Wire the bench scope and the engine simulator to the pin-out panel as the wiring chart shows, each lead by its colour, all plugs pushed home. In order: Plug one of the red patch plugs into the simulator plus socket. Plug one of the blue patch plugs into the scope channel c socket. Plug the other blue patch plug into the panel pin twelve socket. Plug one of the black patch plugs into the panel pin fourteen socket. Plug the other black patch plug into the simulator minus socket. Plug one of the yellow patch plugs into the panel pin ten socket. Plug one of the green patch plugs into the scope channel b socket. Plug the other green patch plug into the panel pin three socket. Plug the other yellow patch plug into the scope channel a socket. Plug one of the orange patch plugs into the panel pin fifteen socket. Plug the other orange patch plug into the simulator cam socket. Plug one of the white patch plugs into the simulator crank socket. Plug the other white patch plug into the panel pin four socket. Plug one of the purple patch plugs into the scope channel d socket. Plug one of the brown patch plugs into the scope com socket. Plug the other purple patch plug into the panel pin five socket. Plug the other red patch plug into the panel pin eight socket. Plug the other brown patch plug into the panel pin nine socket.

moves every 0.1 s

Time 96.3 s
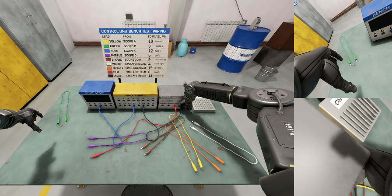C545 R559646366443582507582557496000t513529589i516547591m506537553r492536547l482535543e594564302 L379607311505600503552500414050t513503605i513419605m505463562r492467556l482467550e376562214 E500546

R499498505501500500500
hold
R498499506
hold
Rt505521487i505480484
hold
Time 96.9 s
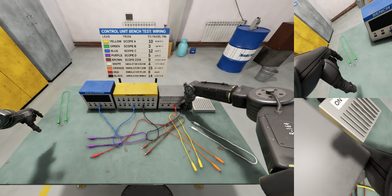C545 R560646366443582507582557496000t511530589i515547591m506537553r492536547l482535543e594563303 L379607311505600503552500414050t513503605i513419605m505463562r492467556l482467550e376562215 E500546

hold
hold
R500499501t505516491i504483488
R501500498t502505498i501493497
Rt500499500i500499500
R501499499t500499500i500501500
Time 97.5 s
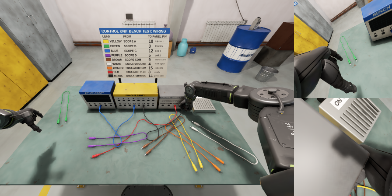C545 R560646366443582508582557496002t511528589i515548592m506537553r492536547l482535543e595563301 L379607310505600503552500414050t513503605i513419605m505463562r492467556l482467550e376562214 E500546

R503495497t500499500i500502500
R506489494500499500500t500498500i500502499
R510481485500494498500t500494500i499506499m500500501r500499501l500500501
R512473474500489496500t502493501i499509499m500499505r500499504l500499503
R513465460501483494500t503496501i499507500m500499506r500499503
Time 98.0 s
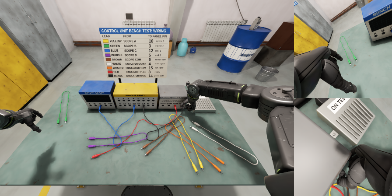C546 R563640361445583504583555501011t511523590i515554591m506537555r492535549l482535544e601559297 L379607310505600503552500414050t513503605i513419605m505463562r492467556l482467550e376562213 E500546

R511460449501480493500m500499506r500499506l501498503e535470469
R508463449501481493500t502500500m500500505l501499503
R504471457500484494500
R502483473499490496500r500500502
Rl500500502
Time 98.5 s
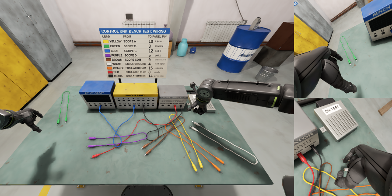C545 R567626342453588494585547523014t514521590i514558592m506536562r492534555l482533548e613549286 L379607310505600503552500414050t513503605i513419605m505463562r492467556l482467550e376562214 E500546

hold
hold
hold
hold
hold
hold
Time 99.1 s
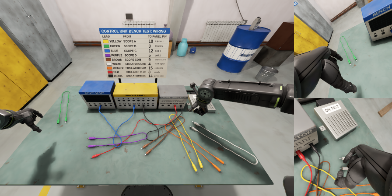C545 R567626341454588492585547524014t514521590i514558592m506536562r492534555l482533550e613549285 L379607310505600503552500414050t513503605i513419605m505463562r492467556l482467550e376562214 E500546

R500499499
hold
R500499498
hold
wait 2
R510491491506494499500 L507500511499504500500t500497497i500505494
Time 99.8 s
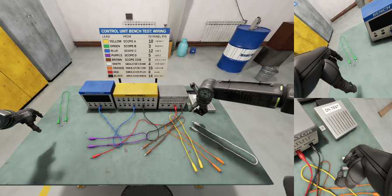C546 R567626341454588492585547524014t514521590i514558592m506536562r492534555l482533550e613549285 L379607310505600503552500414049t513503605i513419605m505463562r492467556l482467550e376562214 E500546

R521483482511488497500 L517500522497509500500t500492492i500511487
R537477474517483494500 L536503526495514500500t500489487i500511487
R549476470519480491500 L553505522494516501500t500490488i500509491
R558478468519479487500 L566507515494517501500t500490493i501510497
R561480467517479485500 L570508509495518501500t500490497i501510499
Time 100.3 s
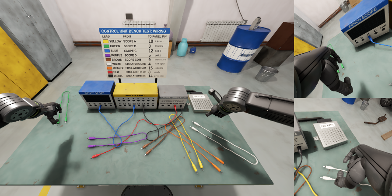C545 R586616330466594505578526557014t514521590i514558592m506536562r492534555l482533550e628551260 L398610320504600494532493405025t513487591i513437591m505463562r492467556l482467550e373558229 E500546

R562482469513479482500 L571510505495518501500t501495499i501505500
R563482470508479481500 L571511502495518501500t501497500i501504500
R564483472503478481500 L571511501495518501500i500502500
R563485473500479483500 L571511499496518501500
R556488477498481486500 L571511498496518501500t500496500
